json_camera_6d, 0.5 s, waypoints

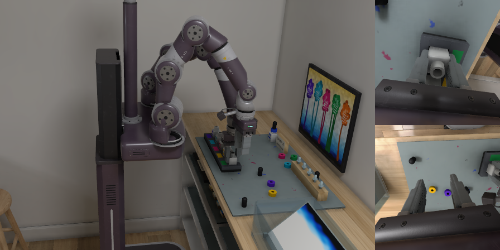R 199 85 1576, -4 92 40, -33 -39 86, 46. L 189 143 1819, -4 92 40, -98 4 -18, 34. Base. Camera 898, 4 -92 -40
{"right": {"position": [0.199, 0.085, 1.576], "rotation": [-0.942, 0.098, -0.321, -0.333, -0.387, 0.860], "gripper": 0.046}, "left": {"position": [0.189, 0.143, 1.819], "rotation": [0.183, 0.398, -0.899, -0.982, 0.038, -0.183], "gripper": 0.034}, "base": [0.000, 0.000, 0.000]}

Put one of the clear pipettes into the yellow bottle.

{"right": {"position": [0.199, 0.085, 1.576], "rotation": [-0.942, 0.098, -0.321, -0.333, -0.386, 0.860], "gripper": 0.046}, "left": {"position": [0.190, 0.133, 1.815], "rotation": [0.183, 0.398, -0.899, -0.982, 0.038, -0.183], "gripper": 0.046}, "base": [0.000, 0.000, 0.000]}
